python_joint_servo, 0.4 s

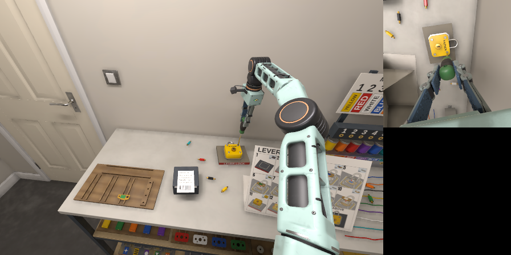R joints 17 68 51 36 -46 85 -94, 727 -29 249, 5 0 -100, 96 26 5, 31. Torso joints 446. Base. Camera 4 146 773, 77 10 -63, 13 -99 0
arm.servo_j([0.289, 1.179, 0.887, 0.636, -0.806, 1.480, -1.644])
arm.gripper.move(0.031)
torso.move(0.446)
base.move(0.000, 0.000, 0.000)

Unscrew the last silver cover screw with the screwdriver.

arm.servo_j([0.317, 1.205, 0.994, 0.656, -0.912, 1.491, -2.365])
arm.gripper.move(0.000)
torso.move(0.449)
